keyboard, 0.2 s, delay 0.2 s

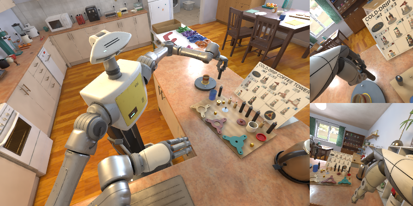R -1 511 259, 44 77 46, 85 -52 5, 104, tips 9 -10 133, 25 112 135, 7 113 135, -11 113 131. L 452 713 1015, 1 100 -1, -92 0 -38, 12, tips 16 -37 133, 27 -65 135, 6 -64 134, -11 -46 60. Base. Camera 927, -9 71 70, 99 13 0

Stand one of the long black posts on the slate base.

L> a5 f23 w34 q1 x11 thumb -1 5 2 index 0 -3 1 middle 0 -3 1
